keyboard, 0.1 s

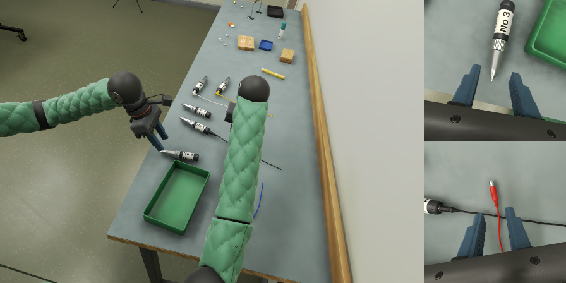R 144 599 601, -3 98 22, 98 7 -19, 28. L -105 600 537, 42 91 -6, -14 0 -99, 40. Camera 663, 7 73 67, 100 -9 0

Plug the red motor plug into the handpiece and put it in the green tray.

R> f2 w2 L> d1 f2
